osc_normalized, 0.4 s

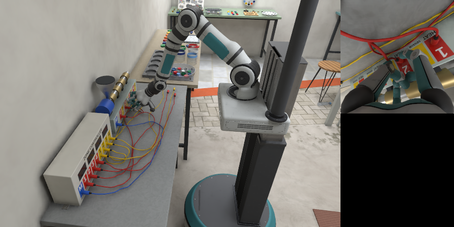R 665 -165 47, 71 -1 -71, 71 -1 71, 38, tips 0 28 100, 20 -7 147, 16 21 107, -17 21 107, -20 -6 147. Base. Camera 290 1096 872, 9 -82 -56, -99 -11 0

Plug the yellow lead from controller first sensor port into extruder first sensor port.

[-0.156, -0.052, 0.109, -0.001, 0.005, -0.069, 0.51, 0.000, 0.000, 0.000, 0.000, 0.000, 0.000, 0.000, 0.000, 0.000, 0.000, 0.000, 0.000, 0.000, 0.000, 0.000, 0.000, 0.000, 0.000]
